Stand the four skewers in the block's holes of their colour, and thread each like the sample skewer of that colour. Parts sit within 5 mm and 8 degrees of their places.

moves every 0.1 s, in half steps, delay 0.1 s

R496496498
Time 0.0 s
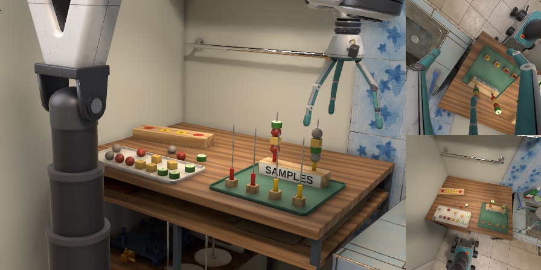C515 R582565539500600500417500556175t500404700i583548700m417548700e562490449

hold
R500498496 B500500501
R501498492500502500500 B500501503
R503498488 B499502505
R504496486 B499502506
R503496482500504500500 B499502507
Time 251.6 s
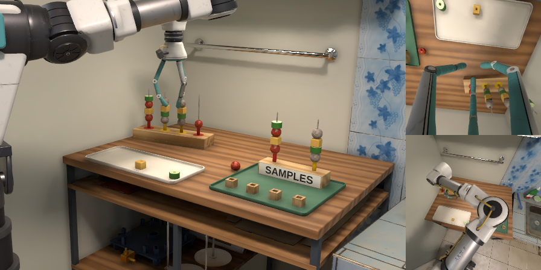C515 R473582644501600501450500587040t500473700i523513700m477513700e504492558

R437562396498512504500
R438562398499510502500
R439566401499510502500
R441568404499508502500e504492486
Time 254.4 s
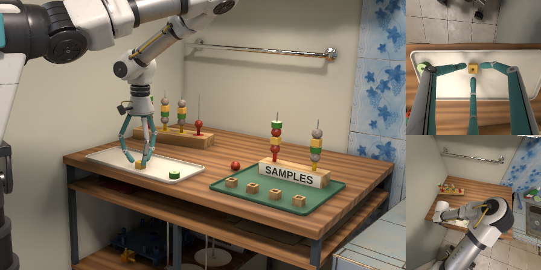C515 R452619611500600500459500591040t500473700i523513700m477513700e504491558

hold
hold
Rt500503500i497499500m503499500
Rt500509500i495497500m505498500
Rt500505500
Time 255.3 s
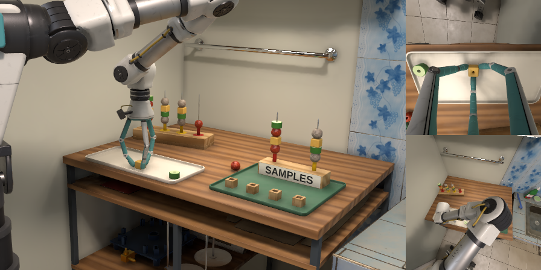C515 R452620611500600500459500591028t500480700i519511700m484509700e504491559

Rt500510497i487491495m510494496
Rt500508498i490492497m507496498
Rt500507498i491493497
Rm506497498
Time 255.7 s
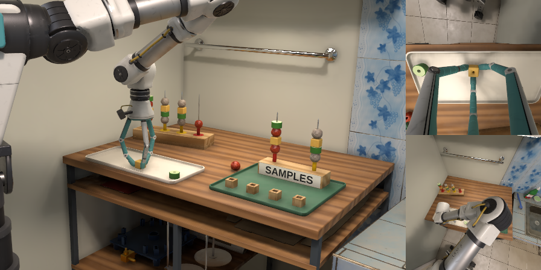C515 R452620611500600500459500591024t500481699i517511699m485508698e504491559

Ri491492497
hold
hold
R502476501
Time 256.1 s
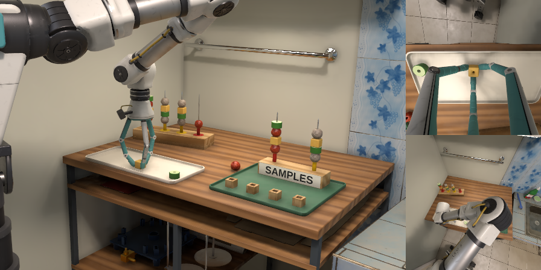C515 R452620611500600500459500591024t500481699i517511700m485508699e504491559

R505452509
R517420527500498500500e506476470
R529400545e508480466
R540394565500496500500e507488473
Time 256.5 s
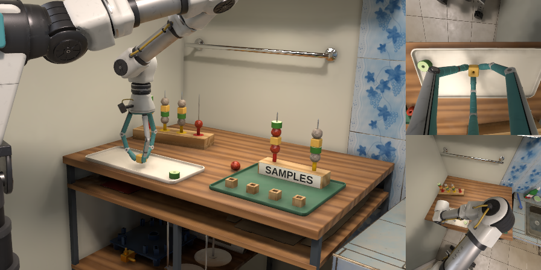C515 R454612614500600500459500591024t500481699i517511700m485508699e504488554

R548398577500494500500e505498487
R553408585500492500500
R557414591500490500500
R558422596500490500500
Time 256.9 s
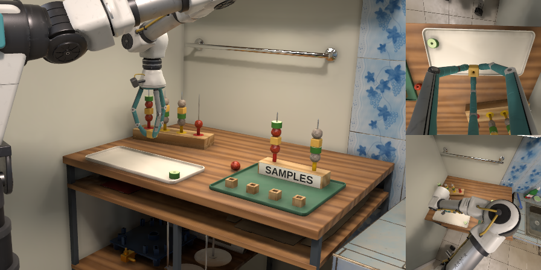C515 R463595628500600500456500590024t500481699i517511700m485508699e505488553

R559426598501488498500
R560432601501488498500i491491496
R563436602501488498500
R565440605501488498500
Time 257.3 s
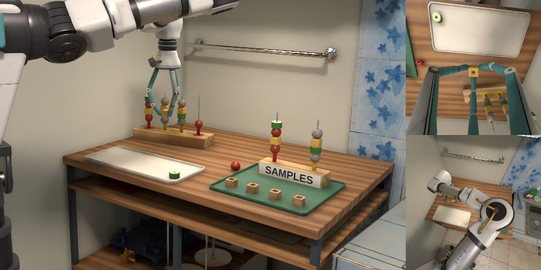C515 R473583645500600500449500586024t500481699i518510699m486508698e504493560

R566444606501490498500
R566450608501490498500t500509498i489491496m507495498
R567454608503490499500t500510497i488490495m509495497
R568464607503492499500t500511497i487490495m509494497
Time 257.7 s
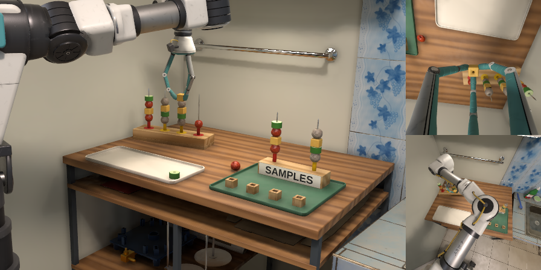C515 R485573664499600500444500583024t500481699i517510699m486508698e498507574

R565474599501494498500
R546488571
R525494545i487489495
R511492520
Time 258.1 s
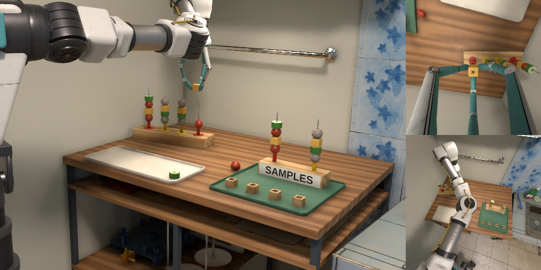C515 R496570681497600499441499581024t500481699i517510699m486508698e481523593

R506490507
R502494501t500509498i489491496m507496498
Rt500507498i491492496m504497498
hold
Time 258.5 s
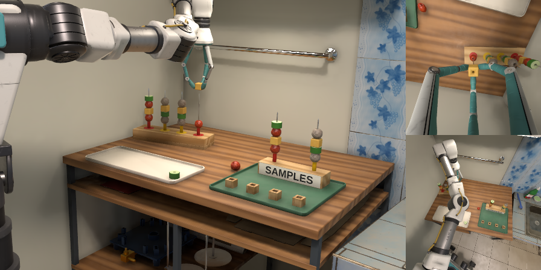C515 R497569683499600500441500580024t500481699i517510699m486508699e477523596

R499498493501500498500
Ri492492497m505497499
hold
hold
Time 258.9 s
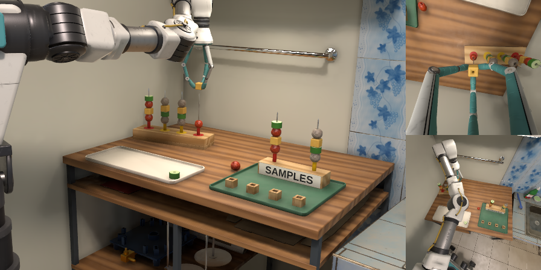C515 R497569683500600500441500580024t500481699i517510699m485508698e477523596

hold
hold
R498498488
R496498488
hold
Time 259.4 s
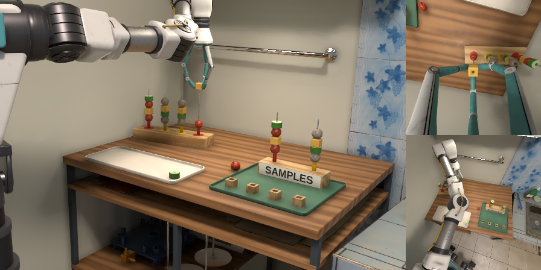C515 R497569683500600500441500580024t500481699i518510699m485508699e477523596

hold
hold
hold
R499502493500502500500
R497508492
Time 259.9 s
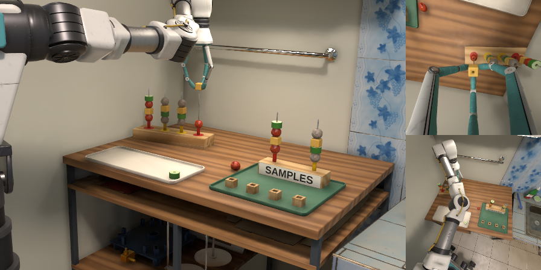C515 R497569683500600500441500581024t500481699i518510699m485508699e478523595

R496516494500504500500
R498520495
R499526493
R499532493502500501500
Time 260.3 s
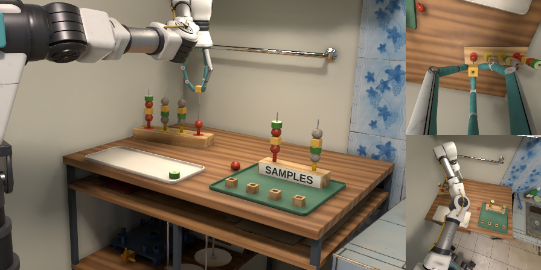C515 R497572683500600500442501582024t500481699i518510699m485508699e479524595

R499554493
R499576493
R499596493
R499598493
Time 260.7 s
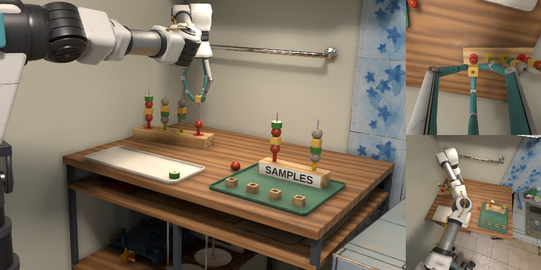C515 R497585683500600500442500581024t500481699i518510699m485508699e482528591

R499580493
R499556493t500506499i494493498m503498499
R498528495t500502499i498498499m501499499
Rt500499500i501500500m499500500
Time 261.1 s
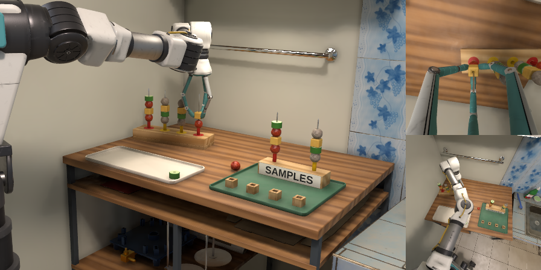C515 R497597683500600500442500581025t500480699i518510699m485508699e483531590

R499500493500500500500t500499500i501501500m499501500
Rt500498500i501501500m498501500
Rt500498500i502501500m497501500
Rt500494500i505502500m493504500
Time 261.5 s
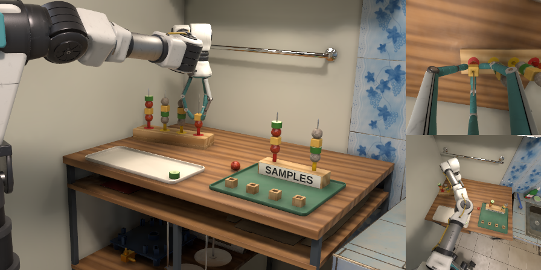C515 R497597683500600500442500581030t500478699i520511700m483509699e483531590

Ri504502500
Rm495503501
hold
hold
Rm500501500
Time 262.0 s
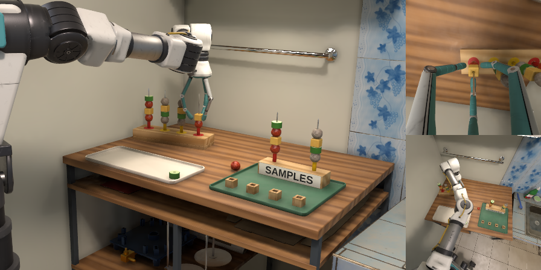C515 R497597683500600500442500581042t500473699i524513700m477514700e483531590

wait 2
R499476493
R499450493
R499412493
R499388493
R499386493
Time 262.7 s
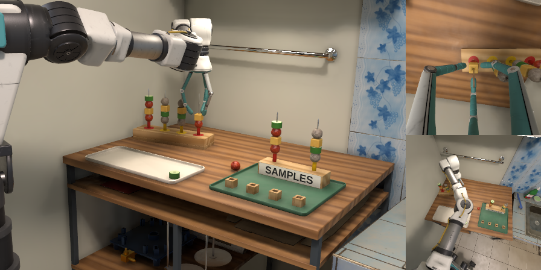C515 R497588683500600500442500581042t500473699i524513700m477514700e482528591

R499402487
R506432464e521474485
R518456436e570452441
R527478409500496496500
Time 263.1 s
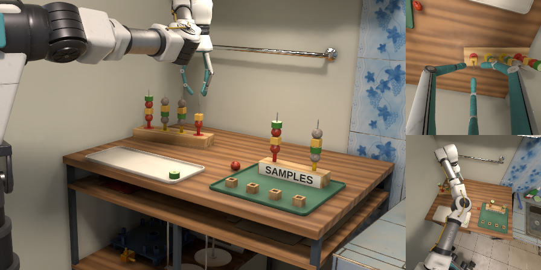C515 R498573681500600500442500581042t500473699i524513700m477514700e486522589

R527492394498490495500
R521508394496482490500
R516518400493472486500
R513526412492466482500
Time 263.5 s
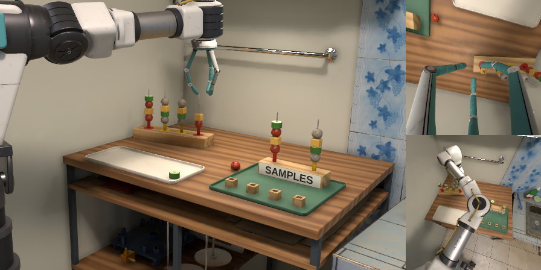C515 R503572664506600499437505577042t500473699i524513700m477514700e500499570

R513528423491462479500
R513528432492462477500
R512528436490462476500
R510528439490462476500
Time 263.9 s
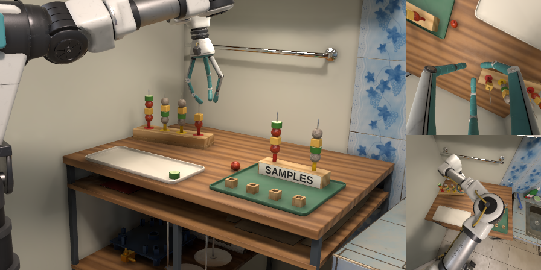C515 R505577653518598497424515563042t500473699i524513700m477514700e501491563

R509528443490462476500
R510528446492462477500
R510528446492460477500
R510528446492462477500
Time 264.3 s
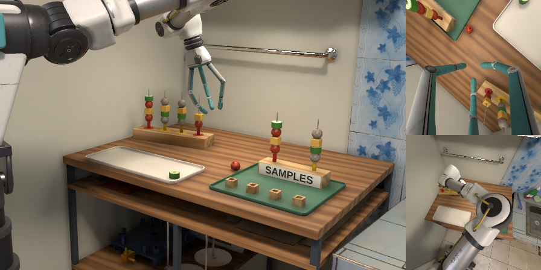C515 R508583642534594498414532541042t500473699i524513700m477514700e502483556

R508530445491462475500
R507532447491462475500
R508532445493462475500e499484487
R511534444492462477500e498484488
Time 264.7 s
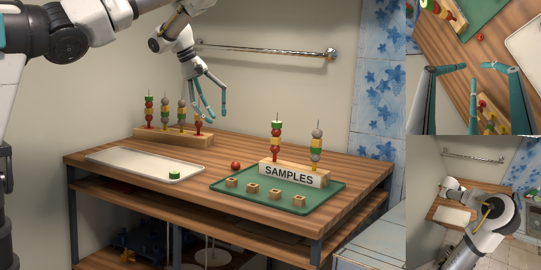C515 R511588634548588502413546518042t500473699i524513700m477514700e501478554

R512534440492462477500
R511540437490460476500
R513542434491460475500
R513548427492464477500
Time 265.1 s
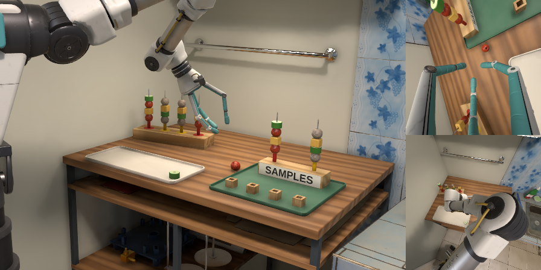C515 R514594624558581511419559496042t500473699i524513700m477514700e500474552

R516552420493468480500
R515554428495476487500
R512554446
R506550470
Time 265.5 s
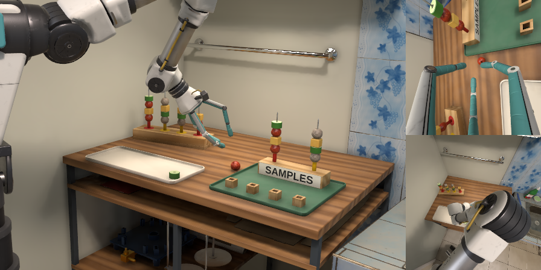C515 R517603613564574518428567480042t500473699i524513700m477514700e499474554

R502544486
R500530494
R499516497
hold
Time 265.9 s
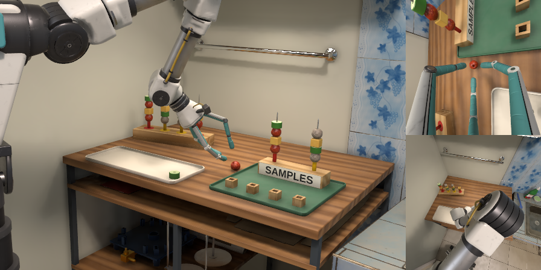C515 R517610610564574519429567478042t500473699i524513700m477514700e500478556

R501500498
hold
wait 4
R497498501
R498496504
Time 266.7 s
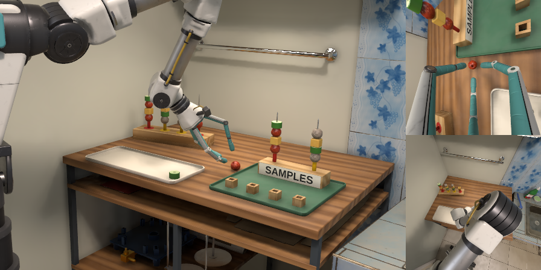C515 R517611610564575519429567479042t500473699i524513700m477514700e500479557

hold
hold
R499498497
Re505510498
hold
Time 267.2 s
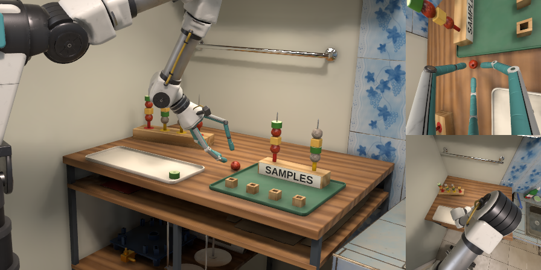C515 R517611611564574519429567479042t500473699i524513700m477514700e500479557

R503502499
R510510502
R517520507
R522528509
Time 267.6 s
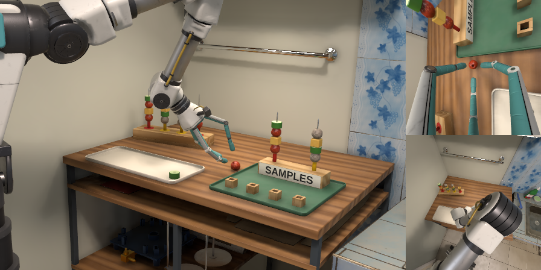C515 R518612611564575519429567479042t500473699i524513700m477514700e501480556

R526532511
R527530509
R523526507
R520520504
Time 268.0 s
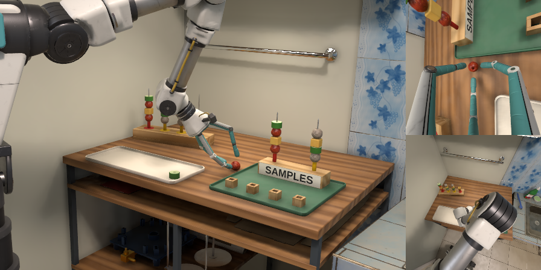C515 R523618613564574519429567479042t500473699i524513700m477514700e501485559

R514514504
R508508501
R503502499
Ri499501500
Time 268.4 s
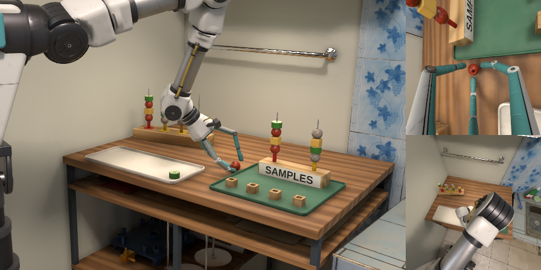C515 R525620614564574519429567479041t500473699i524513699m477513699e501486560

Rt500505500i496499500m504498500
hold
Ri496499500
Rt500504500i496498500m504498500
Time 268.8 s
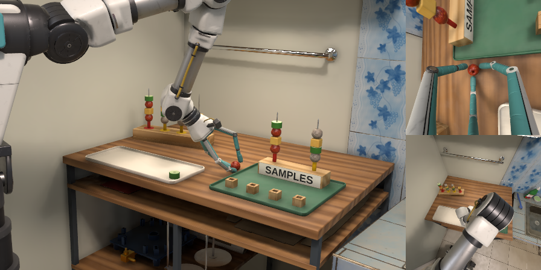C515 R525621614564575519429567479032t500478699i520511699m481511699e501486560

Rt500501500i499500500m501500500
Rt500505499i494497499m506497499
Rt500509497i489494496m510494496
Rt500505498i494496498m506497498
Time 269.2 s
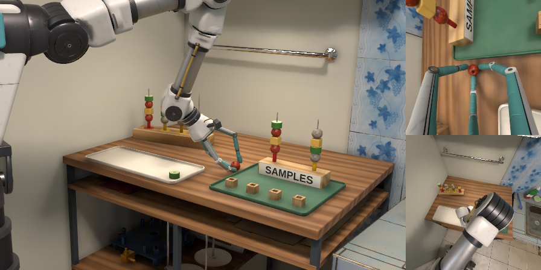C515 R525621614564575519429567479025t500480699i517510699m484509699e501486560

Rt500505499i494496498m506497498
Rt500505499i493495498m506496498
hold
hold
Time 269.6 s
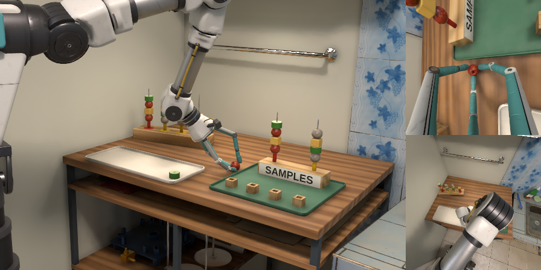C515 R525621614564575519429567479025t500481699i516510699m485509698e501486560

R497476501
R495452507
R489420526503506503500
R480402542504512506500e495456470
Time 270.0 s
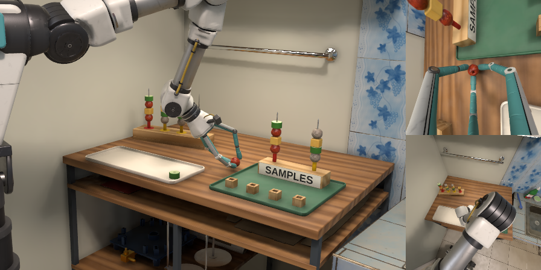C515 R525614616564575519428567479025t500481699i516510699m485509698e501482558

R475396559505522513500e496466472
R472404566506530518500
R474416567508536523500
R475428565507538525500
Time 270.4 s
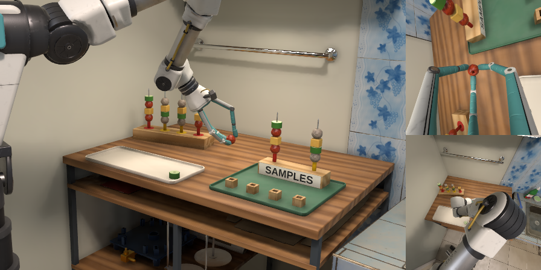C515 R521598626559580512420560494025t500481699i516510699m484509698e500476554

R476438564507538525500t500506498i494494497
R477444560508538523500
R478450558508538523500
R479452556510540524500
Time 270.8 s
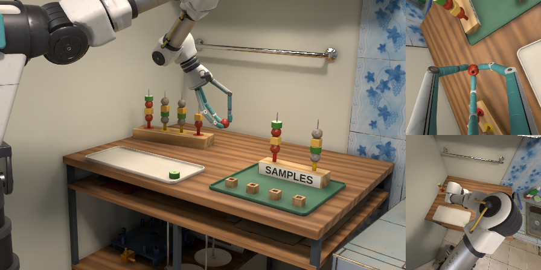C515 R516589637549587504413548515025t500481699i517509698m485509698e501479555

R479452556509540525500
R479456556507538525500i493495498
R478458558508538523500m507496498
R480460559508538523500m507495498
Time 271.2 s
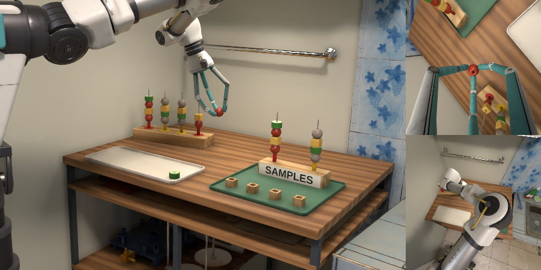C515 R512583645537593499413535535025t500481699i517509698m485509698e501484559

R480460559510538524500t500507498i492494497
R479460561510538524500
R476460562510538524500
R475462565508538523500
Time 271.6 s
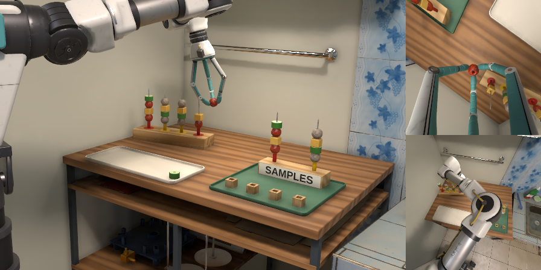C515 R508577656523597497420521556024t500481698i517509698m485509698e500492565

R473462571510538524500
R473466575508536523500
R474472572509532519500t500508498i491493497m508494497e428652600
R474484563506528518500i489492496m510493496e403636607
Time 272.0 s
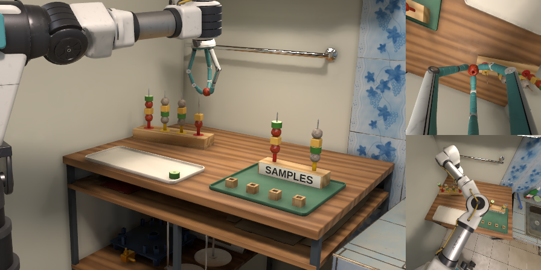C515 R502570672507600499434505575024t500481698i517509698m485509698e493515581

R474488556504524512500
R472488547503516508500t500509497
R473486539m509494497
R484488522
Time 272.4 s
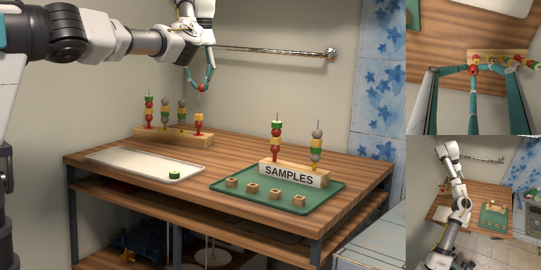C515 R498569681499600500442500582024t500481698i516509698m485509698e479525595

R493492506
R496494500
hold
hold
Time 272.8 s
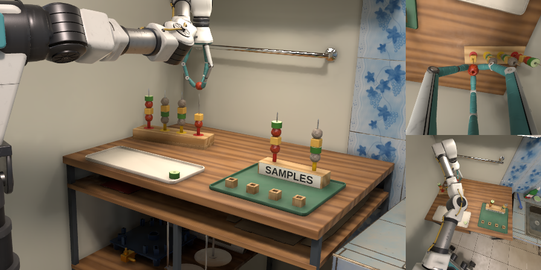C515 R497568683500600500442500582024t500481698i516509698m485509698e475525597

R499498493
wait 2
R499504493
R499510493
R499516493
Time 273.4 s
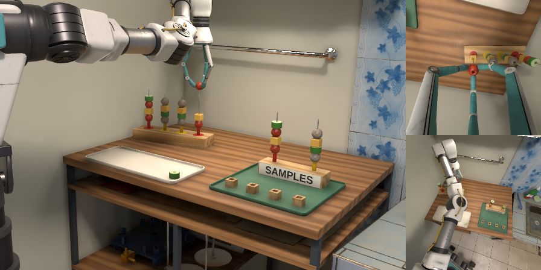C515 R497569684500600500442500582024t500481698i516509698m485509698e476525597

R497518492
R497520492
R497524492
R499540493
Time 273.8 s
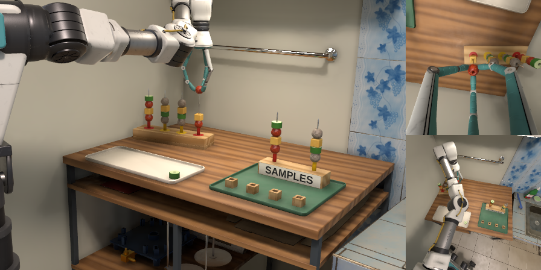C515 R497573683500600500442500582024t500481698i516509698m485509698e477527596

R499556493
R499572493
R499576493
R499564493
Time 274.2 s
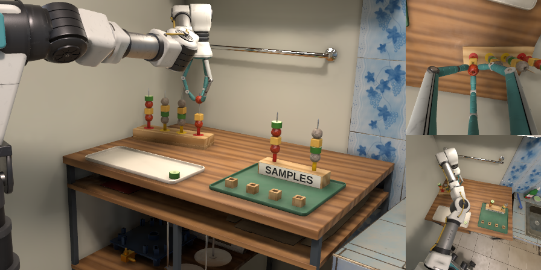C515 R497585684500600500442500582024t500481698i516509698m485509698e479531593

R499544493t500506498i492494497m507495497
R499522493t500502499i497498499m502498499
Rt500499500i501500500m499500500
R497500492t500499500i501501500m499501500
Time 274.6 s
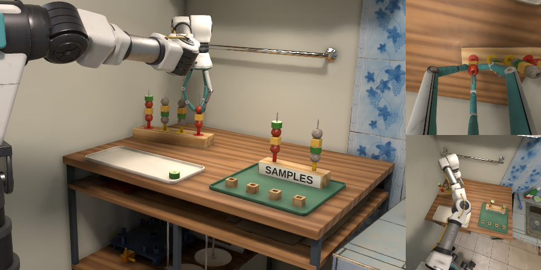C515 R497591684500600500442500582026t500480698i517509698m484509698e480533592

Rt500499500i502501500m499501500
Rt500498500i502501500m498501500
Rt500496500i504502500m496502500
hold
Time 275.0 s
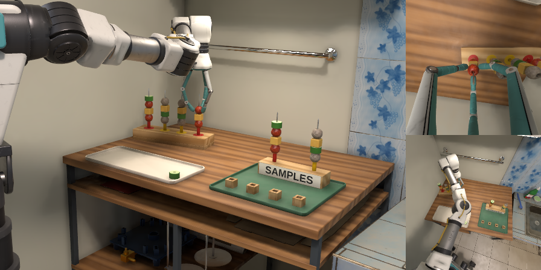C515 R497591684500600500442500582032t500477698i520511699m482510698e480533592

Rm496503501
Rt500498501i502501501m497502501
Ri502501501m497502501
hold
Rt500499500
hold
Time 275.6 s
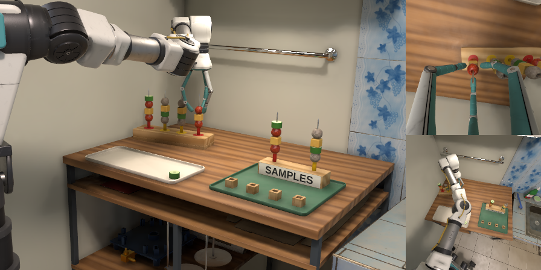C515 R497591684500600500442500582041t500473699i523513699m477514699e480533592

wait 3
R498498488
hold
R498496488
Re495496507
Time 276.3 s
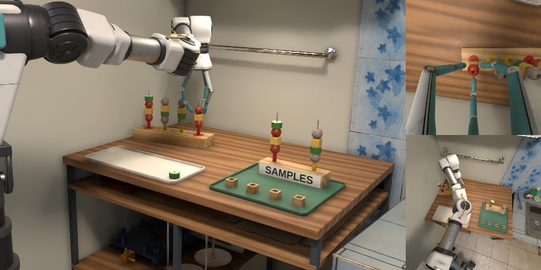C515 R497591683500600500442500582041t500473699i523513699m477514699e481533592

hold
hold
R499474493
R499452493i501501500m499500500
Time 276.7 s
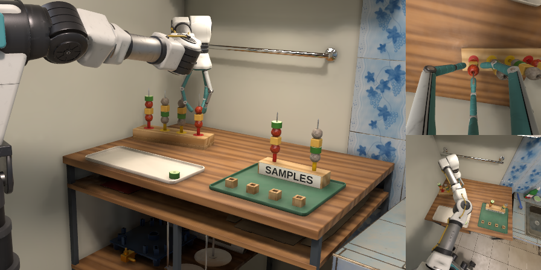C515 R497590683500600500442500582041t500473699i523513699m477514699e481532591

R499424493
R500414489
R509428473
R519452454
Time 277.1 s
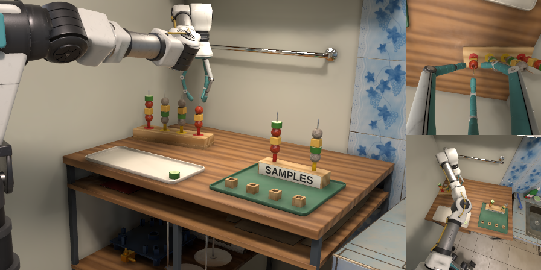C515 R497577682500600501442500582043t500472699i524514700m476514699e480528593

R528478438500502500500e572454441
R525492435e581414425
R516500435e571370423
R510502435
